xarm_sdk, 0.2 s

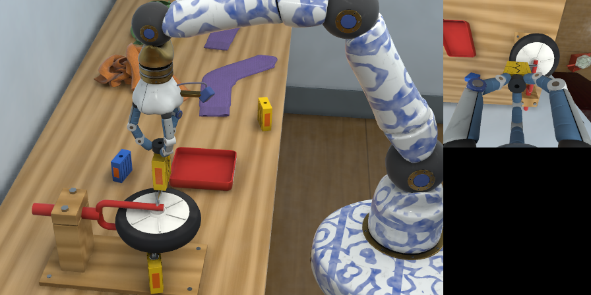R 531 69 279, 1 -1 -100, 32 95 -1, 26, tips 0 -21 147, 18 11 146, -19 10 146. Base. Camera 117 1136 1091, 22 -78 -58, -96 -27 0
arm.set_servo_cartesian([531.4, 68.7, 279.5, -179.6, 0.5, 161.3])
arm.set_gripper_position(155)
arm.move_thumb(0.0, -20.7, 146.8)
arm.move_index(17.5, 10.6, 145.7)
arm.move_middle(-18.9, 10.4, 146.1)
base.move(0.0, 0.0, 0.0)

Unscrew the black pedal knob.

arm.set_servo_cartesian([531.7, 68.7, 280.1, -179.6, -0.2, 189.8])
arm.set_gripper_position(66)
arm.move_thumb(0.0, -8.1, 141.1)
arm.move_index(5.2, 0.9, 138.9)
arm.move_middle(-6.2, 2.3, 139.2)
